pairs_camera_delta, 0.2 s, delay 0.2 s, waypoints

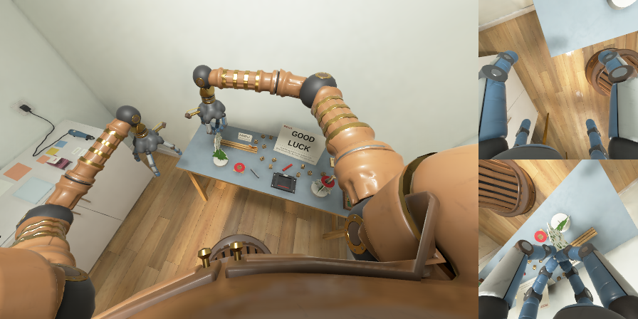R -125 -157 846, 4 57 82, 26 -80 54, 14, tips 0 -18 176, 7 -1 170, 0 15 175, -12 0 172. L -436 -19 867, 0 54 84, 98 -16 10, 195, tips 0 110 179, 110 0 179, 0 -110 179, -110 0 179. Camera 937, 0 -53 -84

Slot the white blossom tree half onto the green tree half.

R: position x=-1 y=+5 z=+9 rotation rx=-0.6 ry=+0.1 rz=-0.4 grip=-14 thumb thumb_x=+0 thumb_y=+7 thumb_z=-5 index index_x=-4 index_y=+0 index_z=-3 middle middle_x=-1 middle_y=-10 middle_z=-6 ring ring_x=+5 ring_y=+0 ring_z=-3 | L: position x=+0 y=+0 z=+0 rotation rx=+0.0 ry=-0.1 rz=+0.0
